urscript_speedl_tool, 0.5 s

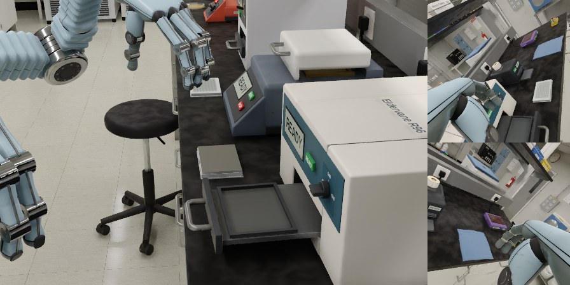R -191 232 387, 0 100 0, 76 0 -65, 108, tips 16 23 126, 25 155 127, 7 155 127, -11 156 122, -28 156 103. L -86 279 860, 0 100 0, -76 0 65, 108, tips 16 -23 126, 25 -155 127, 6 -155 127, -11 -156 122, -28 -156 103. Camera 552, -1 43 90, 100 1 0

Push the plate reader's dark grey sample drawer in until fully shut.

speedl(in_tool([-0.001, 0.000, 0.001, 0.00, 0.00, 0.00]), a=5) # right
rq_move(0) # right
set_thumb([0.000, 0.000, 0.000]) # right
set_index([0.000, 0.000, 0.000]) # right
set_middle([0.000, 0.000, 0.000]) # right
set_ring([0.000, 0.000, 0.000]) # right
set_little([0.000, 0.000, 0.000]) # right
speedl(in_tool([0.023, -0.018, 0.041, -0.10, 0.02, -0.13]), a=5) # left
rq_move(0) # left
set_thumb([0.000, 0.000, 0.000]) # left
set_index([0.000, 0.000, 0.000]) # left
set_middle([0.000, 0.000, 0.000]) # left
set_ring([0.000, 0.000, 0.000]) # left
set_little([0.000, 0.000, 0.000]) # left
